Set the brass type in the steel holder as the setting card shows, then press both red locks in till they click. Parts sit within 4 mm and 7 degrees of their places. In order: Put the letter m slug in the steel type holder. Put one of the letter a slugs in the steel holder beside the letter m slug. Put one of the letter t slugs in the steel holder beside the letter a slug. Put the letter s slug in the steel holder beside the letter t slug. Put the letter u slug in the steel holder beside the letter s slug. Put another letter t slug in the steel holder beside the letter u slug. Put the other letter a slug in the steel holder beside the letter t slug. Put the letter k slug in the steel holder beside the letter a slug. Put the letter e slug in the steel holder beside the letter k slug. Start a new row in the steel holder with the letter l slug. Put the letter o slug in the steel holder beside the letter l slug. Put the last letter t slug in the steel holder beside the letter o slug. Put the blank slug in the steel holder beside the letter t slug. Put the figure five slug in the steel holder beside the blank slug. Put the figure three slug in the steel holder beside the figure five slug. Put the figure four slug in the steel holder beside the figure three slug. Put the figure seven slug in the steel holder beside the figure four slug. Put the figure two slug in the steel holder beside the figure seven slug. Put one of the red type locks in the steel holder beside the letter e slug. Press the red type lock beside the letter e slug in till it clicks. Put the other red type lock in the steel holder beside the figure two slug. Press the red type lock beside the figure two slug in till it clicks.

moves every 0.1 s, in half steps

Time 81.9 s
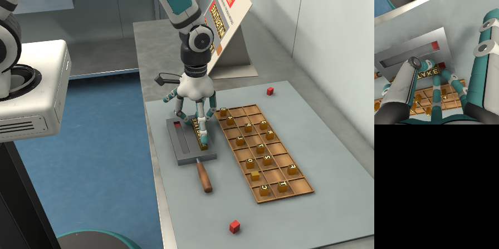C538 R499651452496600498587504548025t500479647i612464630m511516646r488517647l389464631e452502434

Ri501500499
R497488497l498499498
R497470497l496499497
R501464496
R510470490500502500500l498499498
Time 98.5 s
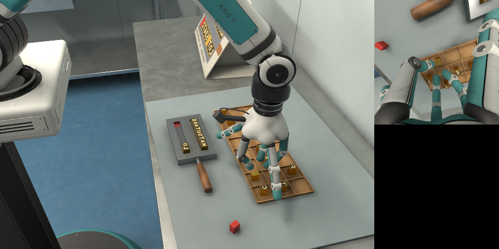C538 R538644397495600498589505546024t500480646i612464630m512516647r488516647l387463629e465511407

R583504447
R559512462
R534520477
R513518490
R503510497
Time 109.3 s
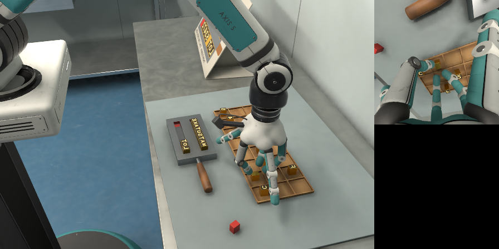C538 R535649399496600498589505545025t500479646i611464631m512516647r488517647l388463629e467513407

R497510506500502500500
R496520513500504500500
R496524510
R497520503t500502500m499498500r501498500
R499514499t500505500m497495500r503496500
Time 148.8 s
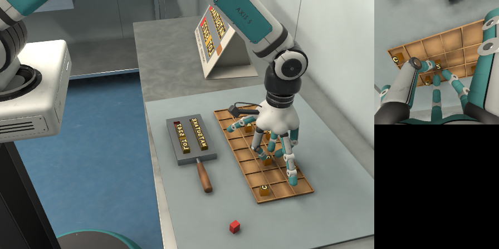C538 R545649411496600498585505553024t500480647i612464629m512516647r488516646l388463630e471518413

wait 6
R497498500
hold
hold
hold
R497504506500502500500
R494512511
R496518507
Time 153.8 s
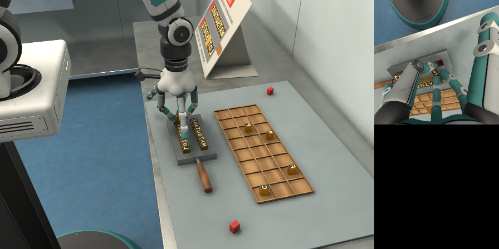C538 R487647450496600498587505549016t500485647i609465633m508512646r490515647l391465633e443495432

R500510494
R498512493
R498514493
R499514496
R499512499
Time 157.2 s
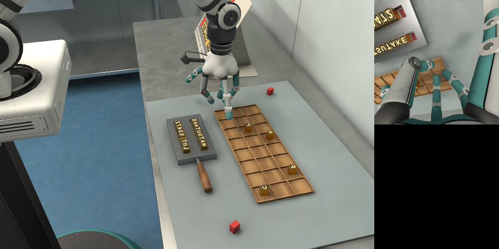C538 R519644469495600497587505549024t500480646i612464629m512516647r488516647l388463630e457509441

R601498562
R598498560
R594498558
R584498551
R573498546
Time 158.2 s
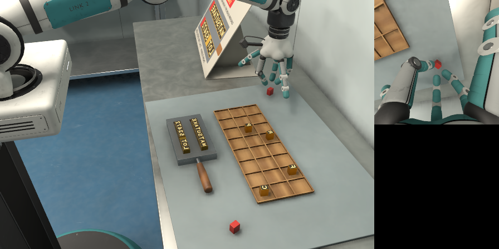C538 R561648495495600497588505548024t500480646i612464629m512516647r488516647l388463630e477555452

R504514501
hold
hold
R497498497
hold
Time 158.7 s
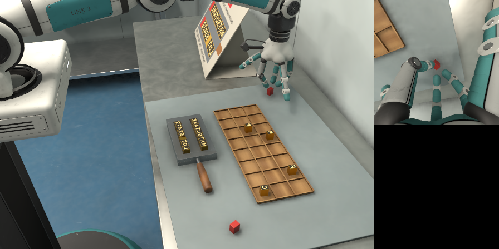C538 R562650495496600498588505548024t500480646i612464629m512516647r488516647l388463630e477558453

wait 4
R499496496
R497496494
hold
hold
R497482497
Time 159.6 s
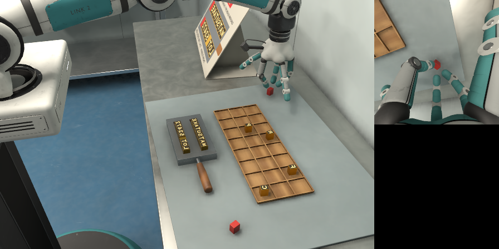C538 R562650495496600498588504548024t500480646i612464629m512516647r488516647l388463630e477557452

R497466497
R497468497500492500500
R497482497500480500500
R499492496500456500500
R498500493500436500500
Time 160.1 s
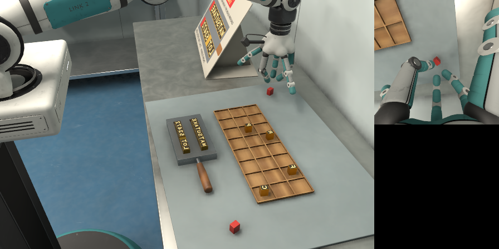C538 R562644495496600497578505563024t500480646i612464629m512516647r488516647l388463630e476554452

R497512492500438500500
R497522494500452500500
R496522496500474500500
R497518497
hold
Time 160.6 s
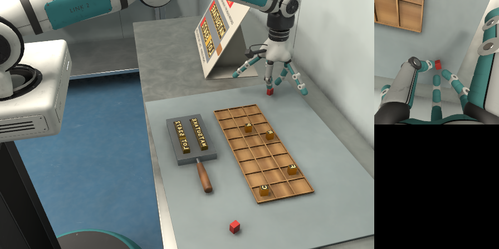C538 R562650494497600496550505586024t500480646i612464629m512516647r488516647l388463630e476555453

hold
R497496497501500499500
R497498497
hold
hold
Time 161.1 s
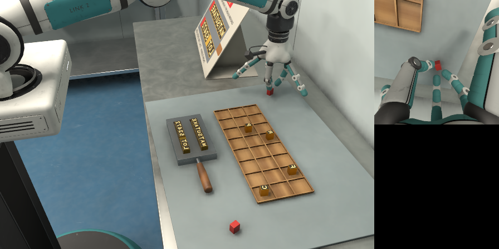C538 R562650494498600496550504586024t500480646i612464629m512516647r488516647l388463630e476555452

hold
R494504503500504500500
R490512507500508500500
R493518504500506500500
R497518500t500501500m499498500r501499500
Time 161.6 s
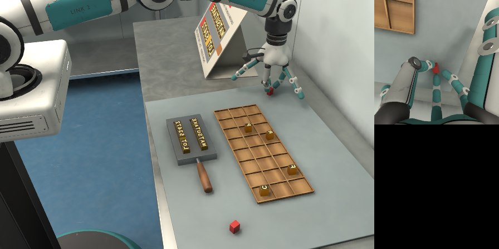C538 R561654495498600496554505584024t500480646i612464629m512516647r488516647l388463630e476557453

R497512497t500504500m497495500r503496500
R497506497t500504500
Rt500505500m496495499r503496500
Rt500503500m497496499r500499499
Rt500501499i499500501m499499499r501498499l501501501
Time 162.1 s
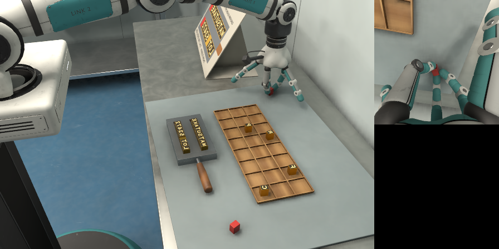C538 R561655495498600496554505584015t500484647i612464629m508511647r490514647l388463630e477559453

Ri498500502l502501502
R499494499l503501502
R499478499i497501503m500501500l503501502
R496458496
R489438492500502500500
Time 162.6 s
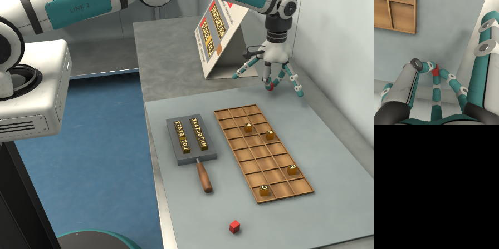C538 R561649495498600496554504584016t500483646i609464632m508511647r490514647l392465633e476555453

R479430485500506500500
R460450472500510500500
R443480461500512500500
R430494454500514500500
R419496449500518500500
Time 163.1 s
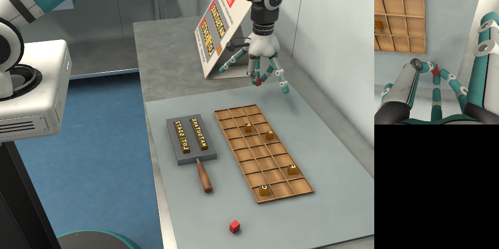C538 R547641486498600497563504578016t500484646i609465633m508512647r490514647l392465633e469530449

R409496442500520503500
R402496438500520503500
R397498433499522501500
R394498434499524501500
R394498434499522501500
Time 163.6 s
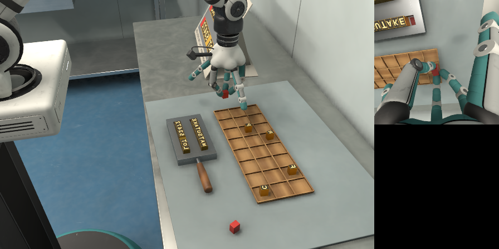C538 R519641470497600497578504563016t500484646i609465633m508512647r490514647l392465633e456508441

R397498433500522503500
R404500438500522503500
R422504449500516500500
R444510463500512500500
R470518479
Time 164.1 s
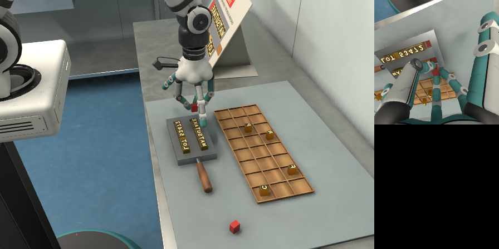C538 R498643456497600498587504549016t500484646i609465633m508512647r490514647l392465633e446497434

R489524492
R496516496499500501500
hold
hold
hold
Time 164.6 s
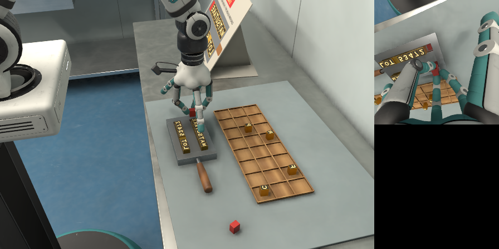C538 R497645456496600497587505549016t500484646i609465633m508512647r490514647l392465633e448498435

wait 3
R499498499
hold
R500498500
hold
hold
R501502496500494500500
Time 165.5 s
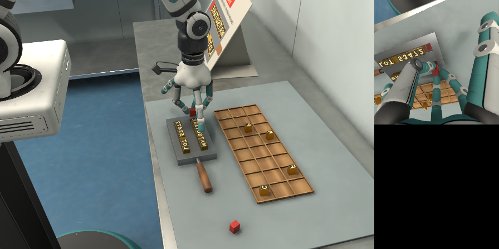C538 R498646456496600497587505550016t500484646i609465633m508512647r490514647l392465633e448498435

R503504494500488500500
R501506496
R500508497501498499500
R500512497
R499512496
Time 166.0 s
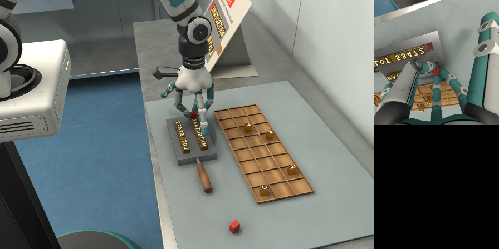C538 R498649456496600498584504554016t500484646i609465633m508512647r490514647l392465633e450500435

R499512496
R499514496
R499512499
R499506499
R499502499i499500501m499499500l500500501
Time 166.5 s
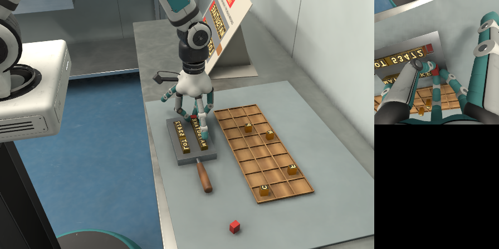C538 R498652456497600498584504554016t500483646i609465633m508512647r490513647l392465632e452502436

Rt500501500
Rr501499499
Ri501500499l500501500
Rt500501499l499500499
Rt500501500i501500500l499500499
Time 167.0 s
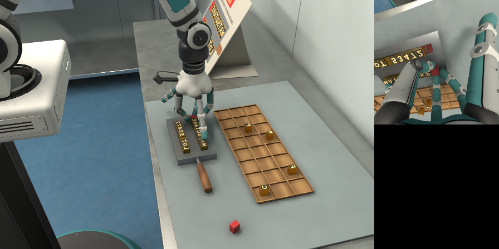C538 R498652456497600498584504554015t500483647i608465634m508511647r490513646l393465634e452502436

R499498499t500499500i501500499m500501500r500501500
Rm501501500r499501500l498499498
Rm501502500r499501500
Rt500499500m502502500r499501500l498499498
Rt500497500m502503500r498503500
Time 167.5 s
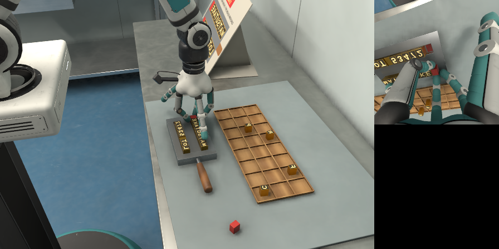C538 R498652456497600498584504554019t500481647i609465633m509513646r490514646l393465635e452502436

R500496497
R500486497i501499499m503503500l496499496
R497476497t500500499i503499498l496499497
R497480497501500499500i503499497
R497492497503500497500t500501500i502499498
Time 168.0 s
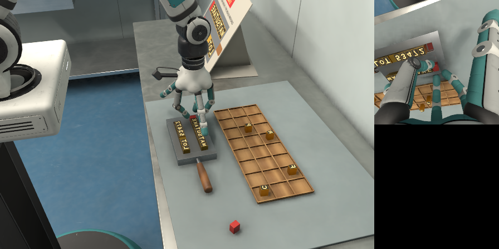C538 R498648456497600498584503554025t500479646i610464632m512516646r488517646l391465633e449500435

R499498499503500497500i502499498l496498496
R497498500503502494500
hold
hold
hold
Rt500503500m498498500r502498500
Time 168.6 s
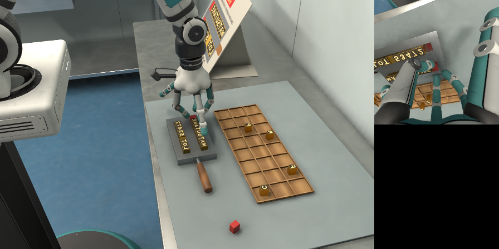C538 R498648456500600500585500553024t500480647i613463629m512516646r488517646l388463629e448499435

Rt500505500m497496500r504495500
Rt500505500r503496500
Rt500505500m497496500r503496500
Rt500505500m497496500r503496500
Rt500502499m499499499r501498499
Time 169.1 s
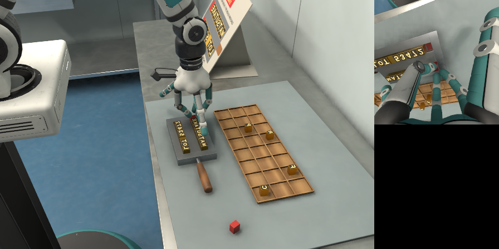C538 R498648456500600500585500553010t500488647i613463629m508511647r492511647l388463629e448499435

Rt500502499i499501501m499499499r501498499l502501502
Rt500501500i500501500m498498500r501498500l499500500
R497500497t500501500m499499500r501499500l501501501
R497504497i500500499
R497508497i503499497m499499500r501499500l500500499
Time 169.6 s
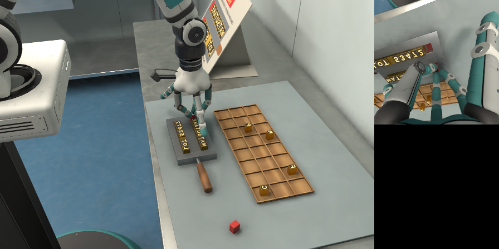C538 R498649456500600500585500553007t500489646i609465633m507509646r493510646l390465632e449499435

R497510497t500501500i503499497m499499500r501499500l498499498
R497514497i503499497l498499498
R496516496i501499498r501499499
R496516496l499500499
Ri502499498
R497516497
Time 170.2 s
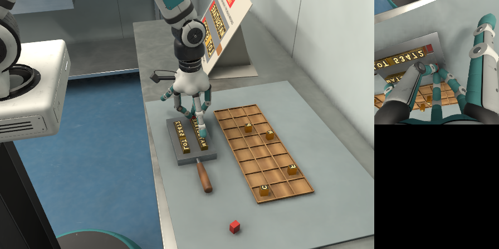C538 R497650456501600500585500553007t500490646i607465634m507509647r493511646l392465634e449500435

hold
hold
R497498497t500499500i504499497m499500499l497499497
R499480496t500495501m501503500r499501500l496499496
R500470489501498501500t500491501i504499496m504506500r496504500
R502472475501496501500t500491501i503499497m505507500r496506500l494498494
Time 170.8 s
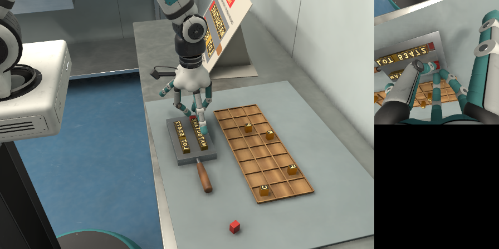C538 R498646454500600500584500554015t500484646i611464631m509512646r491512646l392465634e447498434

R509484445500494500500
R519494418500490500500l494498494
R526498396499488501500l496499496
R528498385499488501500l496499496
R528498382499486501500
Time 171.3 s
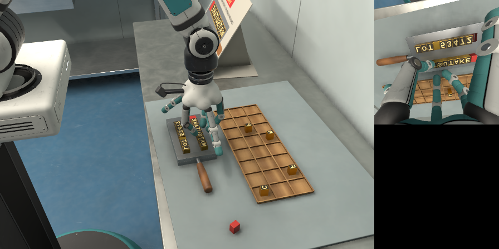C538 R504644429499600500578501563024t500480647i612464629m512516646r489516646l390465632e449496422

R528498382497486500500
R528498382497486500500
R530498381497486500500
R530500381497486500500
R530500381497486500500
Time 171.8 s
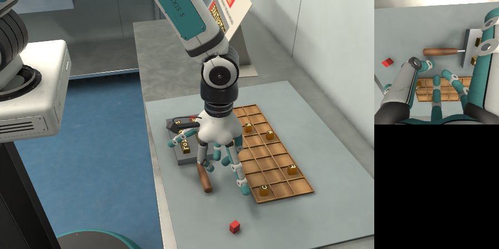C538 R512644396498600499569502573024t500480647i613464629m512516646r489516646l390465632e453499407

R530498381496486501500
R528498382496486501500
R527502392497486500500
R523508405497488500500
R515518433497492500500
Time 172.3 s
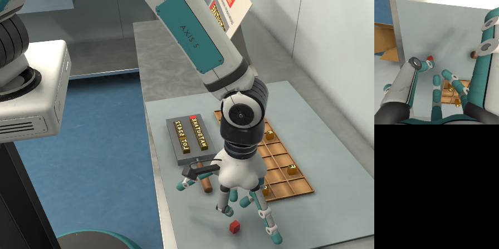C538 R519646367497600497559504581024t500480647i613464629m512516646r489516646l390465632e457506392

R508528463
R503522486
R500512497
hold
hold
hold
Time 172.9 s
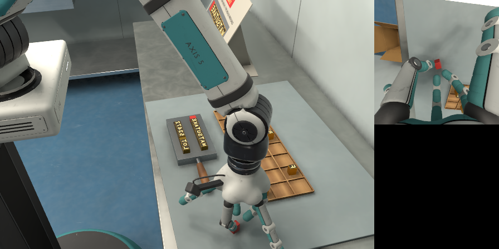C538 R520650363497600496559504581024t500480647i613464629m512516646r489516646l390465632e460510389

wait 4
R499498501
hold
hold
hold
R490506504500502500500
R485514507500504500500
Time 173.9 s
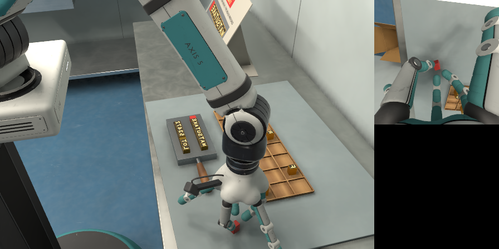C538 R519651364497600496559505580024t500480647i613464629m512516646r489516646l390465632e460510389

R489518506
R494518503t500502500m499499500r501499500l497499497
R497514500t500506500m497497500r503496500
R500506500
Rt500506500m497496500r503496500
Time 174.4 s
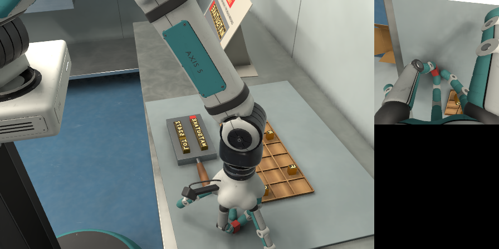C538 R518655365497600496560505580017t500484647i613464629m510514646r490514647l390465632e462512389

Rt500500499m497496500r500500499
R497500500t500500499m497496500r500500499
Rt500504498i499500501m500500499r501497498
Ri498501502r502497499l498499498
Ri497501503l499499499
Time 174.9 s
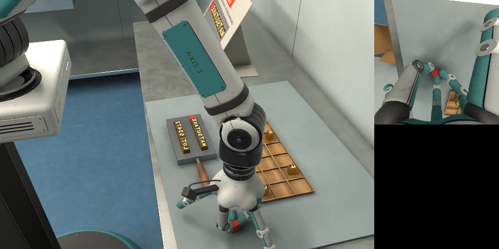C538 R518655365497600496560505580015t500485647i612464630m508511646r490515647l390465632e462512389

R499488501
R499470501
R496448504500502500500
R493432513
R485440536500504500500
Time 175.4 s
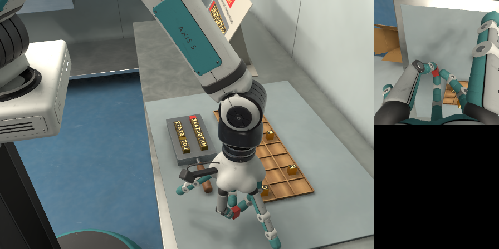C538 R517643367498600496561504579015t500486647i610465632m509512646r490515647l389464631e456505392

R474466564500508500500
R467488588500512500500
R462496605500514500500
R455498612501516501500
R453498614501516501500
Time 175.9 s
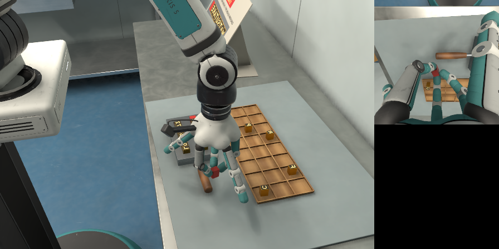C538 R507641394497600496571505571015t500486647i610465632m509512646r491515647l389464631e450497404

R458500612501514499500
R458500612501514499500
R455498612503516500500
R456498614501516501500
R458500612501514501500
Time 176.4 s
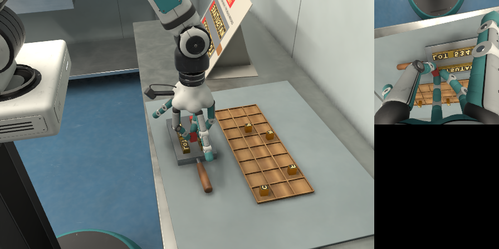C538 R496641426497600496580505560015t500486647i610465632m509512646r491515647l389464631e444493419

R458498612503514500500
R458498607503514500500
R462500600503514500500
R471506578503510500500
R482518547503506500500
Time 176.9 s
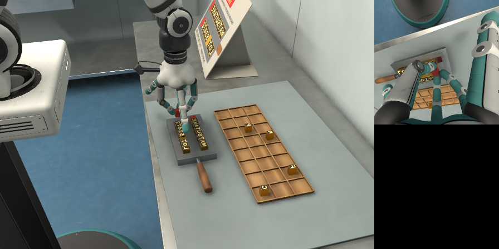C538 R487642452497600497586504550015t500486647i610465632m509512646r491515647l389464631e440492431

R490524521503504503500
R496518507
R500508500
R499502499501500499500
hold
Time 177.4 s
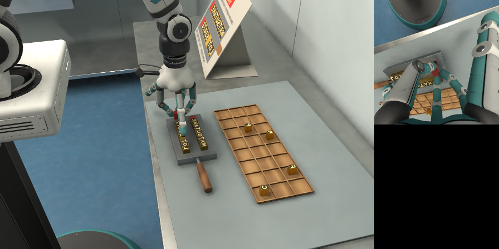C538 R486646454496600498587505549015t500486647i610465632m509512646r491515647l389464631e442495434

hold
R500498497
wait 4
R499498496
hold
hold
hold
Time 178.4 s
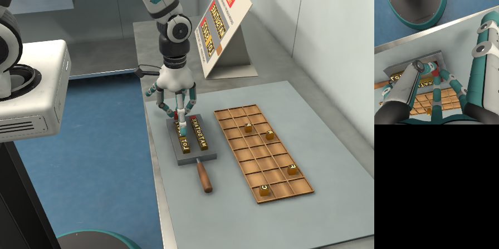C538 R486646454496600498587504549015t500486647i610465632m509512646r491515647l389464631e442495434

R499500496500498500500
R499502496500496500500
R499506496500496500500
R500510497
R500512497
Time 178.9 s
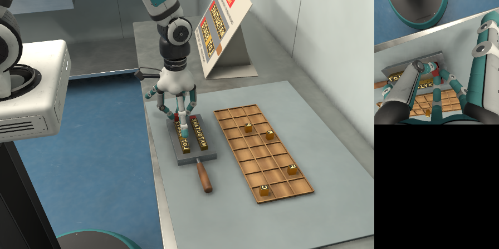C538 R486648453496600498586505551015t500486647i610465632m509512646r491515647l389464631e444496434

R499514496
R499514496
R499512496
R497510497
R499506499
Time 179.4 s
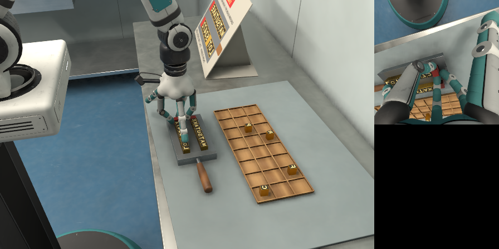C538 R486651453496600498586505551015t500486647i610465632m509512646r491515647l389464631e446498435

hold
hold
Rt500502499r501497499
R499498499t500501500r500499500
Rt500499500r500501500
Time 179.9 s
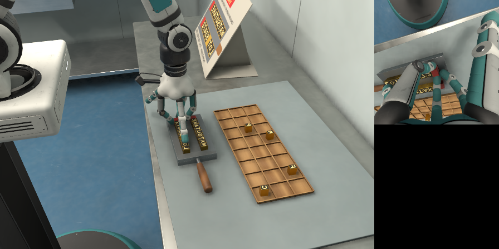C538 R486651453496600498586505551016t500485648i610465632m509512646r491514647l389464631e447498435

Rm501501500r500501500
Rr499501500
Rt500499500m501502500r499501500
Rt500497500m502503500r498503500
Rt500496500r497504500
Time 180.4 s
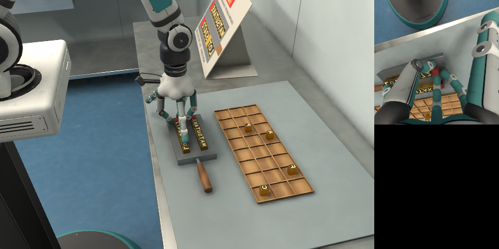C538 R486651453496600498586505551021t500482647i610465632m510514645r489516647l389464631e447498435

Rm501501500
Rt500499500r499502500
hold
hold
R499486499
R499474499
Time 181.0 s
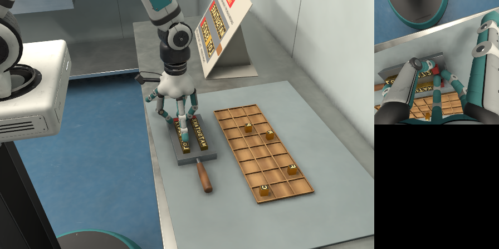C538 R486650453496600498586505551024t500480647i610465632m511515645r488519647l389464631e446497435

R499480499501498499500t500499500i501499499m500501501r500498500l499500499
R497492497501498496500t500499499i502499498m501501501
R499498496503496494500i503499497l498500498
R500498497504496496500l497499497
R497498497503498497500
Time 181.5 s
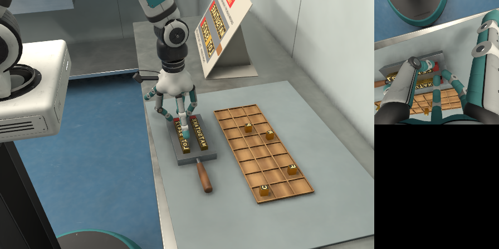C538 R486648453500600500584501553025t500479646i611464631m511516646r488517647l390464632e443495434

Ri503499497
Rl497499497
Rt500501500i502499498m499499500r501498500l498499498
Rt500505500m497496500r503495500
Rt500508500
Rt500505500m497496500r503495499
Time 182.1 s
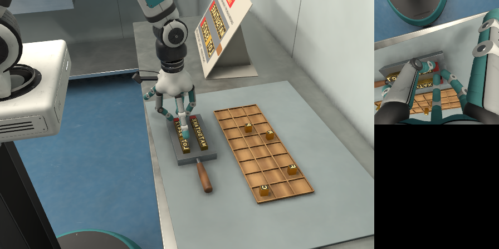C538 R486648453500600500584500554017t500484647i612463630m510513647r490514647l388464630e443495434

Rt500505500m497496500r504495499
Rt500501499i501500499m499499499r501498499
Rt500501499i500501500m499499499r501499499l501500500
Rt500502500i501500499m499498500r501499500l499500499
Rt500501500i501500499m499499500l499500499
